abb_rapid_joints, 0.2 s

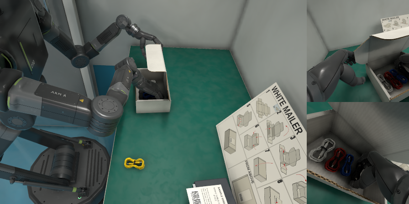R joints 71 13 -93 90 32 -83 87, 503 14 817, 0 -6 -100, 100 -7 1, 65, tips 14 6 124, 20 85 125, 3 87 125, -13 81 122, -28 83 109. L joints 23 15 12 103 51 -76 0, 540 234 928, 21 -55 -80, -95 8 -31, 58, tips 15 -11 124, 20 -86 125, 4 -83 125, -12 -84 122, -28 -85 109. Torso joints 292. Base. Camera 396 -690 1533, 12 69 -71, 99 -13 4
T_ROB_R: MoveAbsJ [71.4,12.6,-92.6,90.1,31.8,-83.0,86.6], vmax, fine, tool0;
T_ROB_R: g_MoveTo 65.2;
T_ROB_R: Set_thumb [13.6,5.9,124.4];
T_ROB_R: Set_index [20.0,85.4,125.0];
T_ROB_R: Set_middle [3.2,86.9,125.3];
T_ROB_R: Set_ring [-12.7,80.9,122.0];
T_ROB_R: Set_little [-27.5,82.7,108.9];
T_ROB_L: MoveAbsJ [23.2,15.0,12.3,102.6,50.8,-75.5,-0.5], vmax, fine, tool0;
T_ROB_L: g_MoveTo 58.1;
T_ROB_L: Set_thumb [14.8,-11.2,124.1];
T_ROB_L: Set_index [20.5,-85.6,125.2];
T_ROB_L: Set_middle [4.1,-83.2,125.0];
T_ROB_L: Set_ring [-12.4,-83.7,121.6];
T_ROB_L: Set_little [-27.8,-85.4,109.0];
Set_torso [292.0];
Set_base [0.0,0.0,0.0];

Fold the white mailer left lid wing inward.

T_ROB_R: MoveAbsJ [70.5,12.4,-93.4,89.2,31.2,-82.2,86.7], vmax, fine, tool0;
T_ROB_R: g_MoveTo 50.2;
T_ROB_R: Set_thumb [15.3,19.6,124.4];
T_ROB_R: Set_index [21.2,80.4,125.3];
T_ROB_R: Set_middle [4.4,82.4,124.8];
T_ROB_R: Set_ring [-12.6,81.5,121.9];
T_ROB_R: Set_little [-27.6,82.6,108.9];
T_ROB_L: MoveAbsJ [17.6,12.3,10.9,111.6,46.1,-73.1,1.7], vmax, fine, tool0;
T_ROB_L: g_MoveTo 57.1;
T_ROB_L: Set_thumb [14.8,-10.9,124.2];
T_ROB_L: Set_index [21.0,-82.8,125.2];
T_ROB_L: Set_middle [4.1,-83.0,125.0];
T_ROB_L: Set_ring [-12.4,-83.5,121.6];
T_ROB_L: Set_little [-27.7,-85.3,108.8];
Set_base [-0.2,0.0,0.0];
